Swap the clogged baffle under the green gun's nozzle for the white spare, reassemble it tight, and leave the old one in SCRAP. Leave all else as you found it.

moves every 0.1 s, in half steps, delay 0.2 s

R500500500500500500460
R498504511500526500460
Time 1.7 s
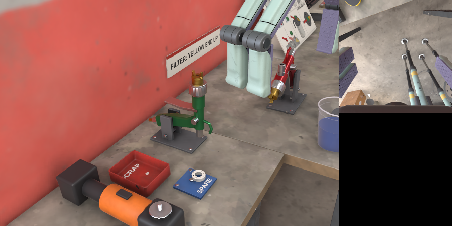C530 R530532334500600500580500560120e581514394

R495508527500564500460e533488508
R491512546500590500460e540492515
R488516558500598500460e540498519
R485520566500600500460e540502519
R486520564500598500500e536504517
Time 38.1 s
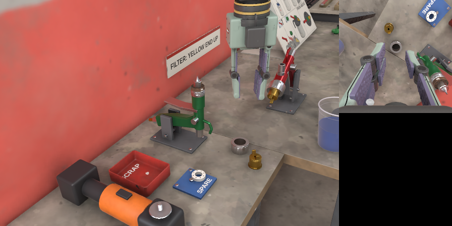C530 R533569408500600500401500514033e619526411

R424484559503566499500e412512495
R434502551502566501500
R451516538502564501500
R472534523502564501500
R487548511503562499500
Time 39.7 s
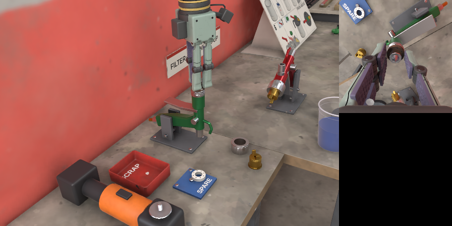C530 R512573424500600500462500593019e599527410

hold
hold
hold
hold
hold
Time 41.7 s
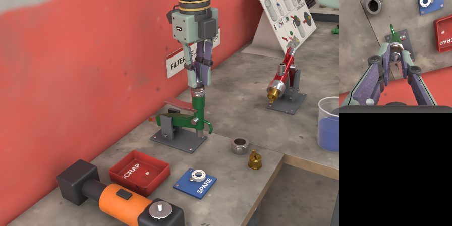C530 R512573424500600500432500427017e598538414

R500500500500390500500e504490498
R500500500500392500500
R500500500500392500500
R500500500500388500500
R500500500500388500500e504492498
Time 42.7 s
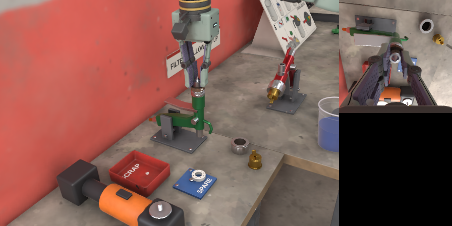C530 R512573424500600500595500469017e597540414

R500500500500388500500
R500500500500388500500
R500500500500390500500
R500500500500390500500
R500500500500396500500
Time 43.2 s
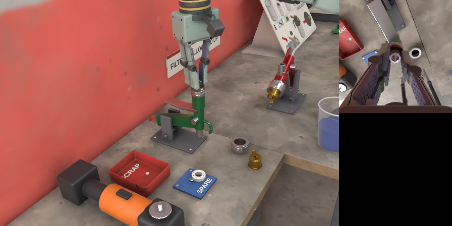C530 R512573424500600500578500563017e597540414

R500500500500434500500
R500500500500474500500
hold
hold
R500500500500502500510e504488498
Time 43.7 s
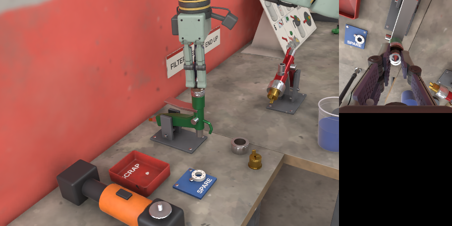C530 R512573424500600500528500596017e596542415

R500500500500510500500e510476495
R502500501500548500500e511470493
R500500500500588500500
R500498500500610500500
R500500500500614500500
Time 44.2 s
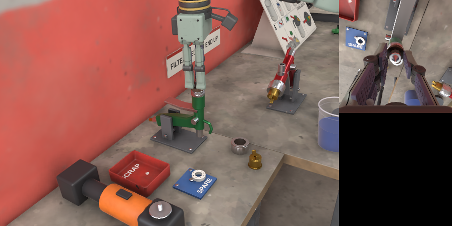C530 R512573424500600500549500587027e598537413

R503500499500616500500
R500500500500614500500
R500500500500618500500e502490497
R500498500500616500500
R500500500500616500500
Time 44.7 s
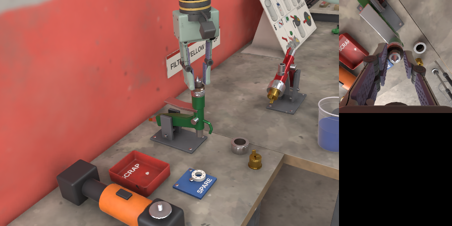C530 R512573424500600500600500503027e599533412

R500500500500612500500
R500500500500612500500
R501500498500616500500
R498500499502616501500e501486494
R498500499502614501500e502502501
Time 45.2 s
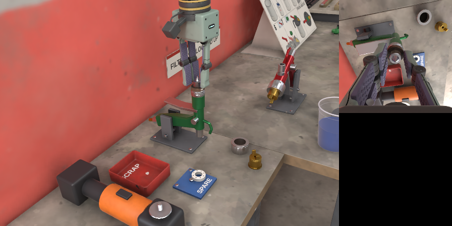C530 R512573424500600500552500415027e600528410

R500500500499614502500e500508504
R500500500499616502500
R500500500500616500500e499504502
R500498500500614500500
R499500502500616500500e498500499
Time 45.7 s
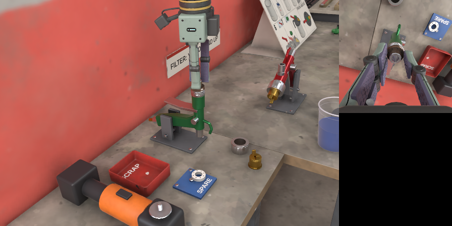C530 R512573424500600500454500411027e600528410

R499500502500614500500e499504502
R498500499500616500500
R500502500500606500485
R500500500500572500500e499496497
R500500500500524500500e499516506
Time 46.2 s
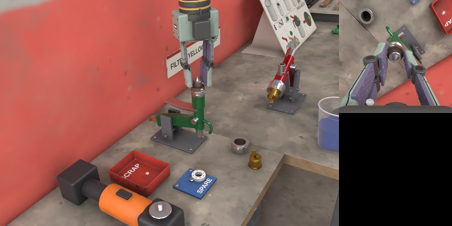C530 R512573424500600500400500495027e600527410

R500500500500460500500e497530512
R500500500500412500500
R500500500500388500500
R500500500500384500492
R500500500500384500500e500510504
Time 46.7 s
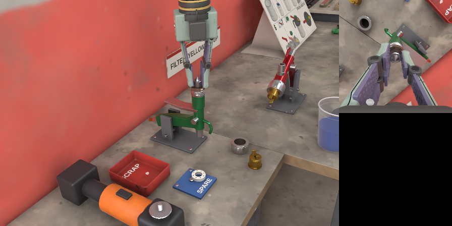C530 R512573424500600500403500476017e599532412

R500500500500386500500
R500500500500384500500
R500500500500384500500
R500500500500384500500
R500500500500384500500
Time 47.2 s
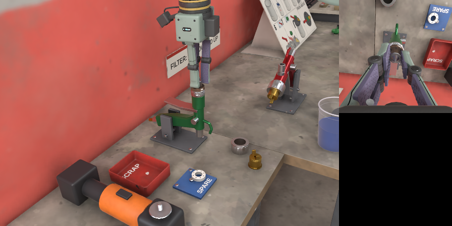C530 R512573424500600500472500404017e598536413

R500500500500384500500
R500500500500384500500
R500500500500384500500e497502501
R500500500500386500500
R500500500500384500500e504490498
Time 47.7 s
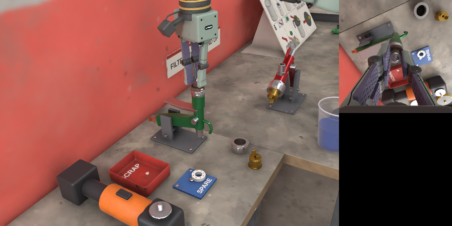C530 R512573424500600500569500428017e598539414

R500500500500384500500
R500500500500386500500
R500500500500384500500
R500500500500384500500e502490497
R500500500500382500500
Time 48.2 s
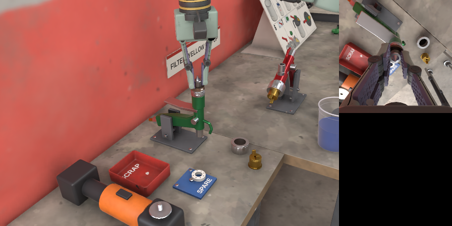C530 R512573424500600500597500523017e597540414

R500500500500384500500
R500500500500392500500
R500500500500430500500
hold
hold
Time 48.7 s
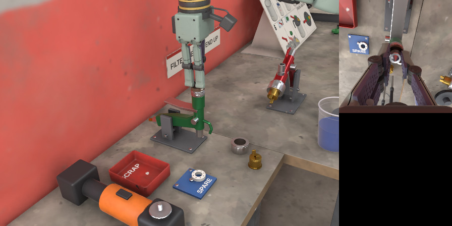C530 R512573424500600500533500594017e597540414

hold
R500500500500500500510
R500500500500508500500
R500500500500548500500
R500500500500588500500
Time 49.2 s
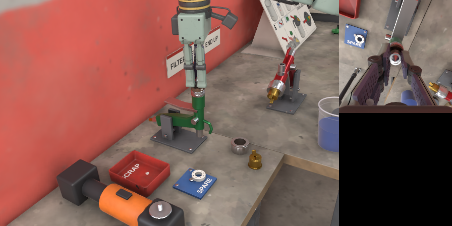C530 R512573424500600500531500595022e597540414

R500500500500610500500e506478494
R502500501500614500500
R503498499500616500500
R501500498500614500500
R500500500500616500500
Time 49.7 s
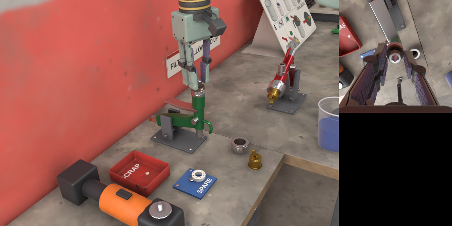C530 R512573424500600500597500524027e598536413

R500500500500616500500
R500500500500614500500
R500500500500616500500
R500500500500614500500
R500498500500616500500
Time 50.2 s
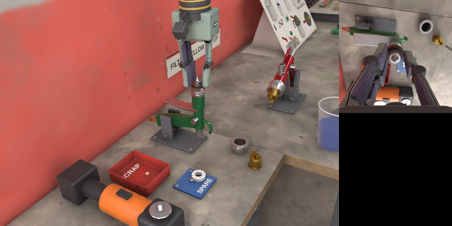C530 R512573424500600500577500436027e599531411

R498500499502616501500e503488495
R498500499502616501500e503498499
R500500500499614502500
R500500500499616502500e499502502
R500500500500614500500
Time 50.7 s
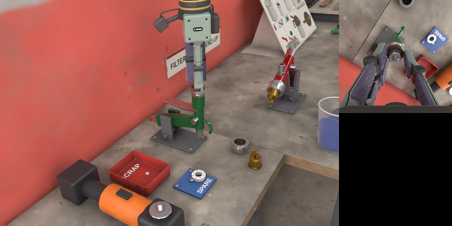C530 R512573424500600500482500402027e600528410

R498502499500616500500e498498499
R499500502500616500500e498506503
R500498500500616500500
R500500500500612500500e500502500
R500500500500608500485e499506502
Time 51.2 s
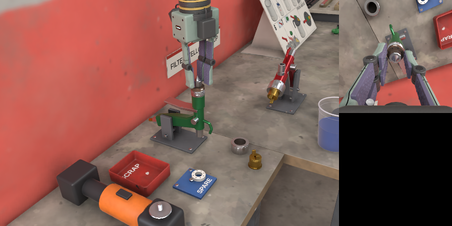C530 R512573424500600500406500465027e600528410

R499500502500570500500
R500500500500522500500
R501500498500460500500
R501500498500412500500
R501500498500388500500
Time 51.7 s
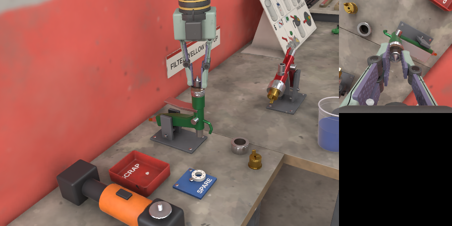C530 R512573424500600500400500505018e600529411

R501500498500382500492
R501500498498382499500
R501500498498384499500
R501500498500384500500
R503500499500384500500
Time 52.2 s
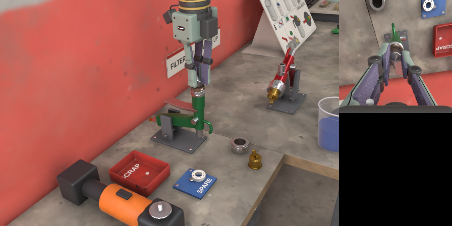C530 R511573424500600500444500417017e599534413

R503500499500384500500
R502500501501384498500
R502500501501384498500
R502500501500384500500e499504502
R502500501500384500500e503494499
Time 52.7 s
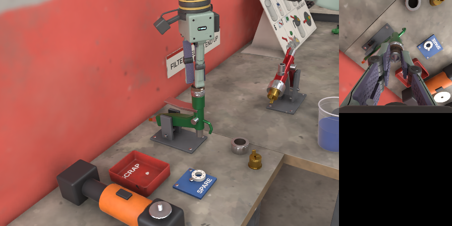C530 R512573424500600500544500410017e597538414

R502500501500386500500
R502500501500386500500
R502500501500384500500e500500500
R502500501500384500500e502490497
R502500501500384500500
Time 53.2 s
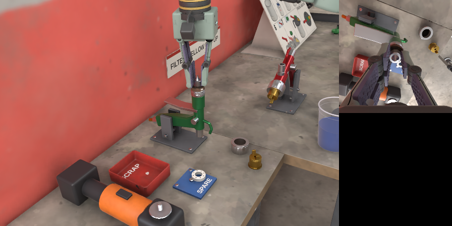C530 R512573424500600500600500493017e598539414

R499500502500384500500
R499500502500382500500
R500500500502384501500
R500500500502392501500
R500500500500430500500
